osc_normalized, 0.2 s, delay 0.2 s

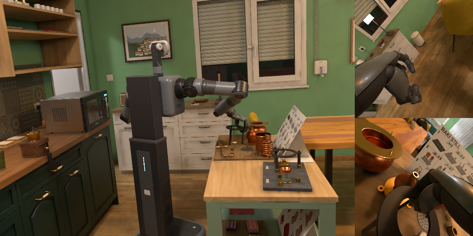R 460 -373 889, 2 -6 -100, 40 -92 6, 0, tips 16 40 121, 24 50 123, 6 56 124, -13 49 121. L 521 350 1056, 0 0 -100, -100 9 0, 17, tips 17 -23 108, 26 -69 109, 6 -44 75, -13 -40 67. Base. Camera -1621 -1286 1464, 80 56 -20, 56 -83 -8

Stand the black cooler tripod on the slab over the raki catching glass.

[0.000, 0.004, 0.008, 0.000, 0.000, 0.000, 1.00, 0.000, 0.000, 0.000, 0.000, 0.000, 0.000, 0.000, 0.000, 0.000, 0.000, 0.000, 0.000, 0.000, 0.000, 0.000, 0.000, 0.000, 0.000, 0.65, 0.000, 0.000, 0.000, 0.000, 0.000, 0.000, 0.000, 0.000, 0.000, 0.000, 0.000, 0.000, 0.000, 0.000, 0.000]
